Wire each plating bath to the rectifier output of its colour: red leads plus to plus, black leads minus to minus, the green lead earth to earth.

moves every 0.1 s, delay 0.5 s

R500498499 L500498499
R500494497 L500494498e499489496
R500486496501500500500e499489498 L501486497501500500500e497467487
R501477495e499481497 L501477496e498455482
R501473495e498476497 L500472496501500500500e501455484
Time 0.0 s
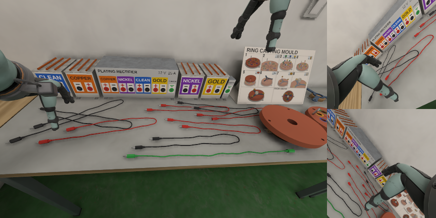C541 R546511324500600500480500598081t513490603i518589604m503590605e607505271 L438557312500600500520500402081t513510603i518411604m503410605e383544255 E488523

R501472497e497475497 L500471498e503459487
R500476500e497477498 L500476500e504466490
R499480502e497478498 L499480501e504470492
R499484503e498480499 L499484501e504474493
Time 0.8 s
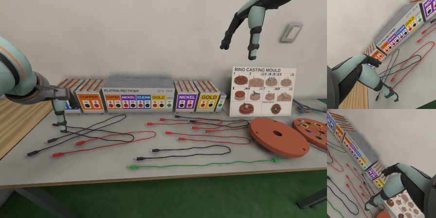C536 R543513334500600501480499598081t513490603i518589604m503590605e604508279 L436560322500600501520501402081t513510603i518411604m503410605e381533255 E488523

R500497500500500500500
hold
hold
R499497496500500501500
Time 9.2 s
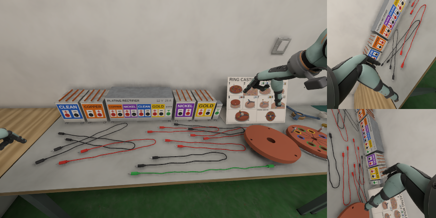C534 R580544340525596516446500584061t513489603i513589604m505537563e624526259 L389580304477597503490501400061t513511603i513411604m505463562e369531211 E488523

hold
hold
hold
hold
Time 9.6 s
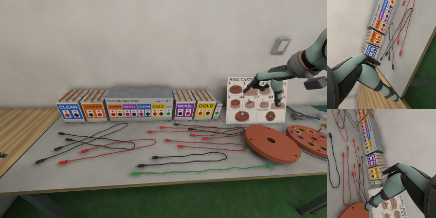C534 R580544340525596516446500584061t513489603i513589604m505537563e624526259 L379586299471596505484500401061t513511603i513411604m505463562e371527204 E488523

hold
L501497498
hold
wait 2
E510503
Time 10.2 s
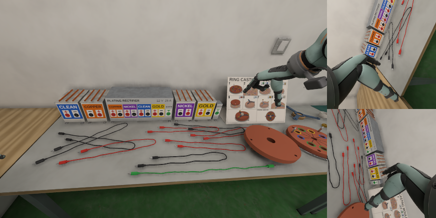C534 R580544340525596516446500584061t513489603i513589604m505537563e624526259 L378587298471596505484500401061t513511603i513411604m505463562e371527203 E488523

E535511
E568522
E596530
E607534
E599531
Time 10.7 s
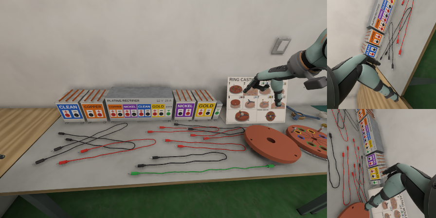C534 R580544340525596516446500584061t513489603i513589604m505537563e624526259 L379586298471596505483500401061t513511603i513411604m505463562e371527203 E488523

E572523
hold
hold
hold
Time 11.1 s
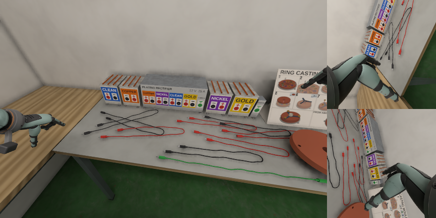C540 R609542313528596508472500596061t513489603i513589604m505537563e628524222 L404584331474596513455500410061t513511603i513411604m505463562e370525242 E505529

hold
hold
hold
hold
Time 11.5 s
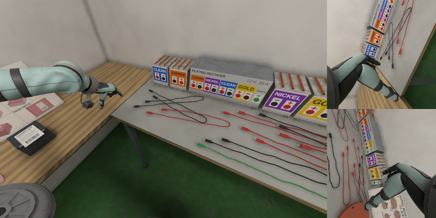C544 R629540278530596500502500600061t513489603i513589604m505537563e621522186 L439583355479596520431500427061t513511603i513411604m505463562e380523281 E522534

E491500
E468500
E440500
E421500
E422500
E445500
hold
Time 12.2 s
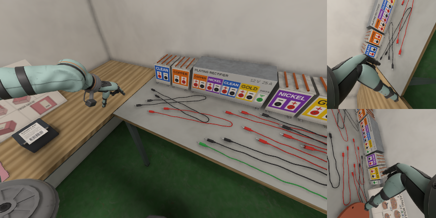C545 R629540277530596500502500600061t513489603i513589604m505537563e621522185 L439583356479596520431500428061t513511603i513411604m505463562e380523281 E522534

hold
hold
hold
hold
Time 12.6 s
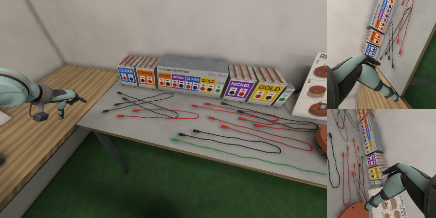C546 R608540316528596509470500595061t513489603i513589604m505537563e628522226 L402582330474596512457500409061t513511603i513411604m505463562e369523241 E504534

hold
L507505507501496502500t500498501i500502501
L515512517501492504500t500493501i500507501
L522519526501488505500t500490499i500511496
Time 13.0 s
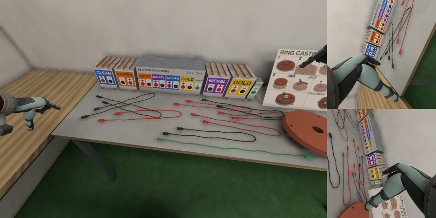C546 R602540323527596511464500593061t513489603i513589604m505537563e628522234 L396582324473596511463500407061t513511603i513411604m505463562e369523232 E500534

L527525532501485506500t500488494i500512492
L529529533502484506500i500512487e514541563
L529532532502484506500i500510490
L527532529501486507500t497501492i501510494
L525532526501487506500i501510498
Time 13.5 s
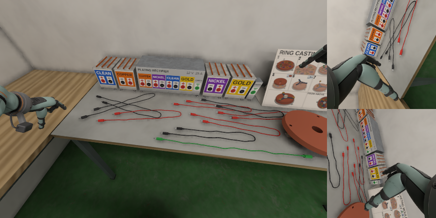C546 R602540323528596511464500593061t513489603i513589604m505537563e628522235 L400586329469595509471499404055t513508604i513416605m505463562e368528240 E500534

L520526520501490505500t499501488i501505500
L513518513501494504500t499494492i500504500
L506510506501497502500t500490495i500502500
L501502500500499500500t501490497
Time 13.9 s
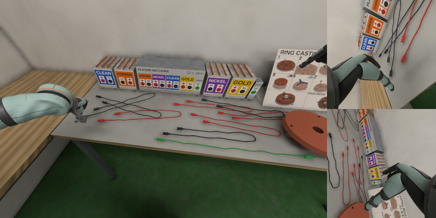C546 R602540323528596511464500593061t513489603i513589604m505537563e628522234 L412600343459591501495499400031t514492607i513432592m505463562e374545265 E500534

L499499498t500495499i500502500
Lt500496499i501509497m500500499
Lt500504500i500500501m500500501
Lt501498500i500498501m500500501
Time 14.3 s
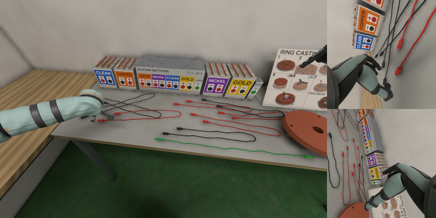C546 R602540323527596511464500593061t513489603i513589604m505537563e628522234 L420611351453588496509500400026t513490592i514440591m505463562e385557281 E500534

Lm500500501
hold
L499498499t500498500
L498498499
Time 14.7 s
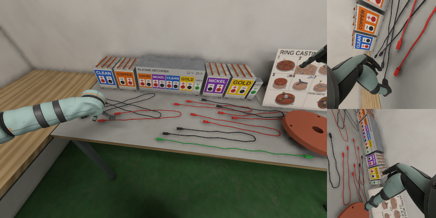C546 R602540323527596511464500593061t513489603i513589604m505537563e628522234 L420611352454588496509500400015t513482590i515445590m505463562e386558282 E500534

hold
hold
hold
L498509501
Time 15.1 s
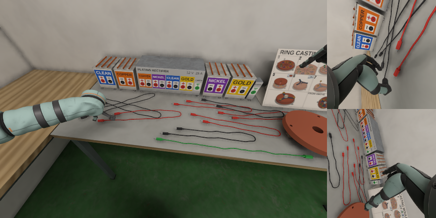C546 R602540323527596511464500593061t513489603i513589604m505537563e628522234 L420611352454588496509500400016t514481591i514441592m505463563e386558282 E500534

L497519503
L498520503
L498518502
L498514500
L500511499
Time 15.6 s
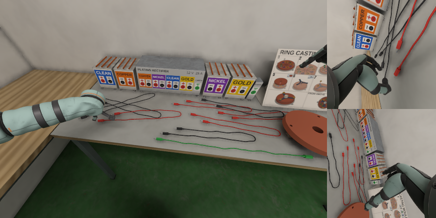C546 R602540323527596511464500593061t513489603i513589604m505537563e628522234 L419612352454589496509500400015t514480591i514441592m505463563e386559281 E500534

L500511499
L499510499
hold
L500500499
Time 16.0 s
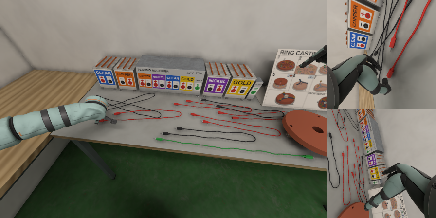C546 R602540323527596511464500593061t513489603i513589604m505537563e628522234 L418621353454588495509500400015t514480591i514441592m505463563e388563282 E500534

hold
hold
L502500500t500495500i500505500
L503500500
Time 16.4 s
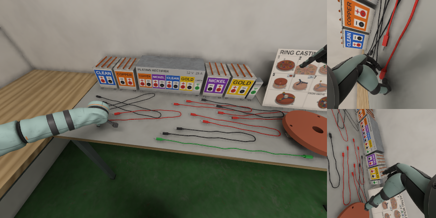C546 R602540323527596511464500593061t513489603i513589604m505537563e628522234 L418626353454588495509500400015t514480591i514441592m505463563e388565282 E500534

Lt501496500i501505500
L501500499t501498500i501505500
Li501505500
Lt500498500
Lt500497500i500504501
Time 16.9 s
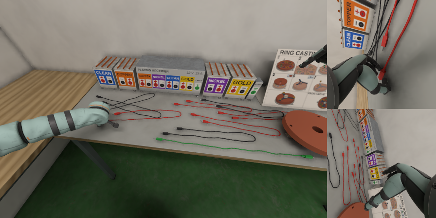C546 R602540323527596511464500593061t513489603i513589604m505537563e628522234 L419626354454589496509500400012t514478591i514443591m505463563e389566282 E500534

Li500504501
Lt501501500i499500500
Lt501496497i501505497m500500498
Lt502490494i502510494m500500497
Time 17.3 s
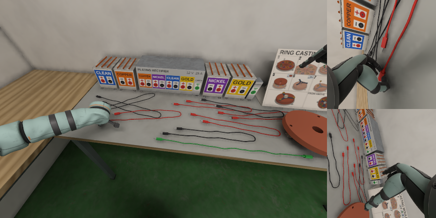C546 R602540323527596511464500593061t513489603i513589604m505537563e628522234 L419626354454589496509500400006t514475591i515449591m505463563e389566283 E500534

Lt502486492i503513492
Lt502487494m500500497
Lt502486494i503513493m500500497
Lt501489496i502511495
L499497499t502485493i503514492m500500497
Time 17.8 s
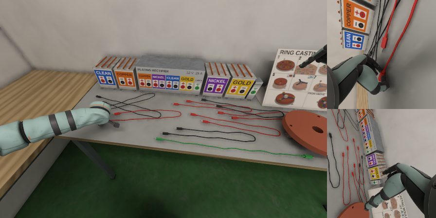C546 R602540323527596511464500593061t513489603i513589604m505537563e628522234 L419626354454589496509500400004t514473590i515451591m505463562e389566282 E500534

L499489499t503477485i505521484
L499478499500501500500m500500497e497487501
L501470498500505500500t502480488i504519487
L501467496500509500500t501485492i503516490m500500498
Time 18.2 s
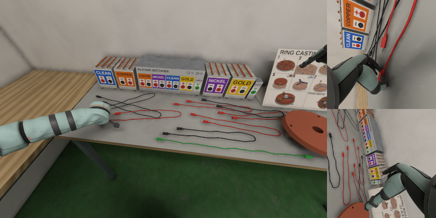C546 R602540323527596511464500593061t513489603i513589604m505537563e628522234 L419626354454589496509500400001t515472589i515452590m505463558e389566282 E500534

L503469494500516499500t501489495i503513493m500500498
L504474493500523499500t501488494i503514491m500499498
L504477493500526499500t502485492i504516489
L504480493500526499500t502482489i504518486
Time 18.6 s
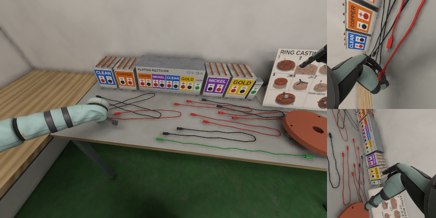C546 R602540323527596511464500593061t513489603i513589604m505537563e628522234 L419620353454588496507500400000t515470589i516452591m505463555e388563282 E500534

L504482493500525499500t503480487i505520484
L504484493500523499500t503478485i505522482
L503487495500518499500t504476483i506523480
L502491496500513500500
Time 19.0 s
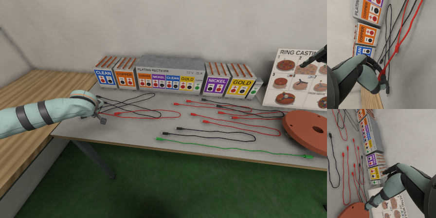C546 R602540323527596511464500593061t513489603i513589604m505537563e628522234 L421607352455589510479500402001t515471590i515452592m505463552e382555277 E500534

L501495498500507500500t503479486i505521483
Lt501483490i504518487m500499499
Lt500487493i503515490
Lt500489495i503513492
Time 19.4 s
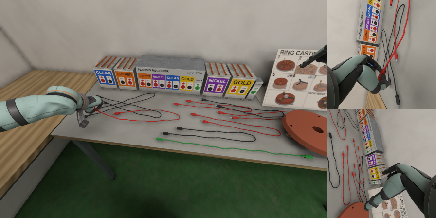C546 R602540323527596511464500593061t513489603i513589604m505537563e628522234 L423600350463589526444501417001t515471590i516452591m505462552e375547267 E500534

hold
hold
L500499498m500501501
hold
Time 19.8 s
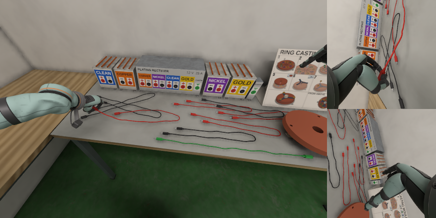C546 R602540323527596511464500593061t513489603i513589604m505537563e628522234 L424599349464589528439500421001t516471590i515452591m505462552e374546266 E500534

hold
hold
B503501499
B513502494
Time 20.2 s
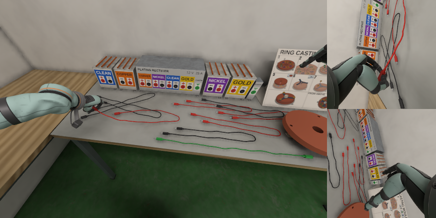C546 R602540323527596511464500593061t513489603i513589604m505537563e628522234 L424599349464589528439500421002t515472590i515452591m505462551e374546266 E500534

B527504488
B539506483
B548508479
B554509477
B554509477
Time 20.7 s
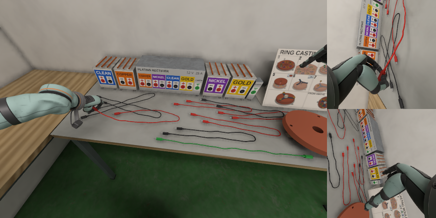C546 R602540323527596511464499593061t513489603i513589604m505537563e628522236 L424598350464589528439501421002t515472590i515452591m505462552e374547269 E500534

R500497496500500500500 B550508478
R501497494 B543507480
B533505485
B520503491
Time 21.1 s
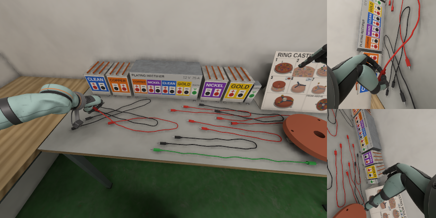C546 R602540324527596511464500593061t513489603i513589604m505537563e628522236 L424599350464589528439501421002t515472590i515452591m505462552e374547268 E500534

hold
hold
B500500500
hold
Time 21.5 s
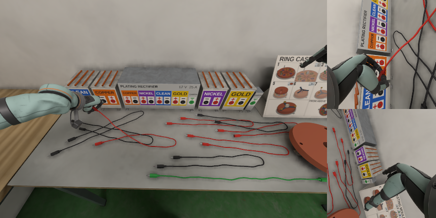C546 R602540322528596510464500593061t513489603i513589604m505537563e629522232 L424599348465589528439500421002t515472590i515452591m505462552e374546265 E500534

hold
hold
hold
hold
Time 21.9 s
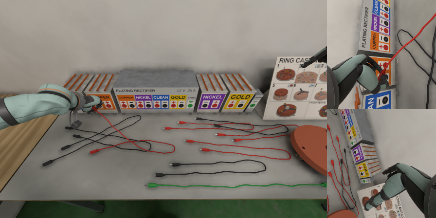C546 R602540322528596511464500593061t513489603i513589604m505537563e628522233 L424598348464589528439500421002t515472590i515452591m505462552e374546265 E500534

hold
hold
L500500500500501500500
L501501498500505500500
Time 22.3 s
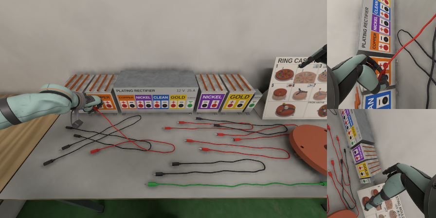C546 R602540323527596510464500593061t513489603i513589604m505537563e628522234 L424599349465589528439500421002t515472590i515452591m505462552e374547266 E500534

L502502496500511500500
L503505493500517500500
L503507492499522500500
L504509492499524499500
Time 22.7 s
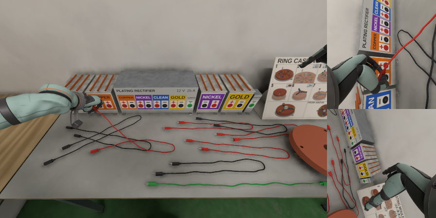C546 R602540323527596511464500593061t513489603i513589604m505537563e628522235 L424599349464589528439501421002t515472590i515452591m505462552e374547267 E500534

L504510493499524499500t500485493i503515489
L504510493500525500500t500486493
L504511493500525500500t500487494i503514490
L504511493500524500500t502484492i503516488
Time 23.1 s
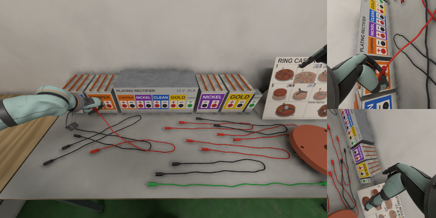C546 R602540323527596511464500593061t513489603i513589604m505537563e628522234 L425601347471589534424500435002t515472590i515452591m505462552e373546263 E500534

L504510493500522500500t503482490i504518486
L503508494500517500500
L502505496500512500500t502485492i503516488
L502502498500506500500t501489495i503513491
